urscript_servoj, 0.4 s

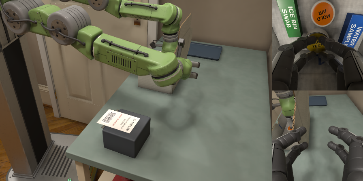R joints 19 36 40 7 100 -109 27, 685 -165 166, 26 87 -42, 96 -28 1, 43, tips 19 -29 147, 18 30 147, -18 29 147, -18 -30 147. L joints -18 34 37 19 31 -101 -57, 651 18 41, 10 -3 -99, 28 96 0, 3, tips 19 9 146, 18 -10 146, -18 -10 147, -18 10 146. Torso joints 751. Base. Camera 621 -980 597, -11 83 -55, 99 13 0
servoj([0.3311, 0.6325, 0.6935, 0.1249, 1.7448, -1.8947, 0.4730]) # right
rq_move(168) # right
set_thumb([0.019, -0.029, 0.147]) # right
set_index([0.018, 0.030, 0.147]) # right
set_middle([-0.018, 0.029, 0.147]) # right
set_ring([-0.018, -0.030, 0.147]) # right
servoj([-0.3076, 0.5985, 0.6473, 0.3250, 0.5422, -1.7663, -0.9992]) # left
rq_move(249) # left
set_thumb([0.019, 0.009, 0.146]) # left
set_index([0.018, -0.010, 0.146]) # left
set_middle([-0.018, -0.010, 0.147]) # left
set_ring([-0.018, 0.010, 0.146]) # left
set_torso([0.751])
set_base([0.000, 0.000, 0.0000])

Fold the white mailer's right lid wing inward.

servoj([0.3142, 0.3851, 0.9575, 0.1634, 1.7529, -1.9082, 0.5389]) # right
set_thumb([0.019, -0.030, 0.147]) # right
set_middle([-0.018, 0.030, 0.147]) # right
servoj([-0.3064, 0.6047, 0.6252, 0.3238, 0.5352, -1.7465, -1.0096]) # left
rq_move(245) # left
set_thumb([0.018, 0.011, 0.147]) # left
set_base([0.000, 0.000, -0.0002])
